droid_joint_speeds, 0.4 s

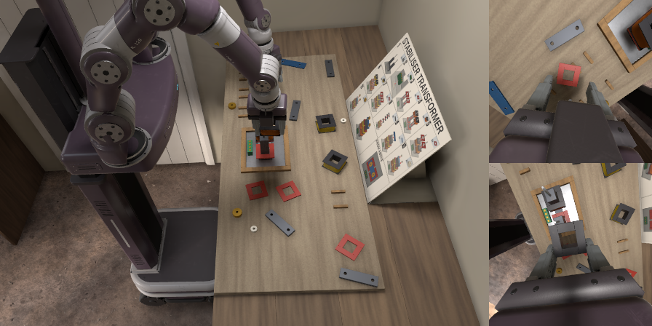R joints -10 17 23 107 20 32 89, 415 -89 207, 3 19 -98, 99 -10 1, 56. L joints 11 20 47 94 39 18 -99, 419 218 97, 13 -17 -98, -78 -62 1, 68. Torso joints 817. Base. Camera 428 -837 1007, -8 62 -78, 100 1 -9

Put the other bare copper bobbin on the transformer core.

[-0.21, 0.13, 0.16, 0.00, 0.21, -0.27, -0.25, 0.52, 0.02, 0.05, 0.07, -0.08, 0.06, -0.03, -0.08, 0.27, 0.005, 0.000, 0.000, 0.000]
